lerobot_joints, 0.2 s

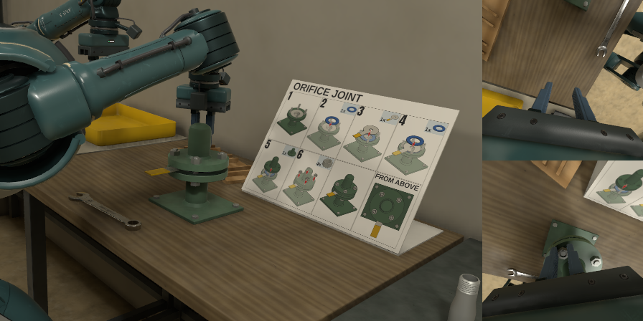R joints 110 -13 -103 64 -65 84 21, 436 140 133, 1 -1 -100, 79 -61 1, 18. L joints 125 86 -86 132 -60 115 -8, 256 332 222, 0 0 -100, -88 -48 0, 40. Torso joints 291. Base. Camera 53 -894 412, 41 87 -28, 91 -40 8
{"right_j1.pos": 110.2, "right_j2.pos": -13.1, "right_j3.pos": -103.0, "right_j4.pos": 63.8, "right_j5.pos": -65.1, "right_j6.pos": 84.1, "right_j7.pos": 20.7, "right_grip.pos": 17, "left_j1.pos": 125.1, "left_j2.pos": 86.0, "left_j3.pos": -86.4, "left_j4.pos": 132.5, "left_j5.pos": -60.1, "left_j6.pos": 115.4, "left_j7.pos": -8.0, "left_grip.pos": 36, "t1.pos": 291.4, "forward.pos": 0.0, "left.pos": 0.0, "turn_left.pos": 0.0}

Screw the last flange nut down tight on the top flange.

{"right_j1.pos": 112.9, "right_j2.pos": -13.4, "right_j3.pos": -106.8, "right_j4.pos": 64.0, "right_j5.pos": -60.9, "right_j6.pos": 81.5, "right_j7.pos": 48.6, "right_grip.pos": 14, "left_j1.pos": 125.1, "left_j2.pos": 85.9, "left_j3.pos": -86.4, "left_j4.pos": 132.3, "left_j5.pos": -60.0, "left_j6.pos": 115.5, "left_j7.pos": -8.0, "left_grip.pos": 37, "t1.pos": 290.7, "forward.pos": -0.1, "left.pos": 0.1, "turn_left.pos": 0.0}
